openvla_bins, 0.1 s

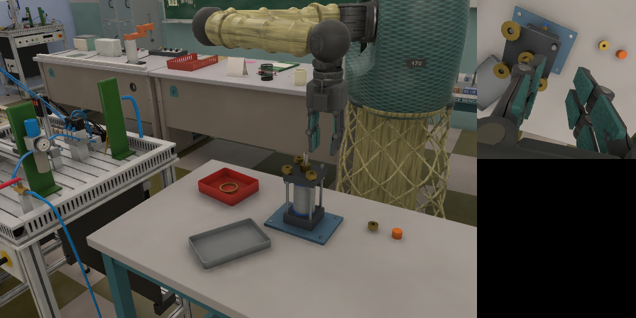R 201 -37 928, 5 90 43, 87 17 -46, 37. Base. Camera 607, -5 -90 -43

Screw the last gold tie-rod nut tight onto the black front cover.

138 134 129 125 91 110 93 128 128 128
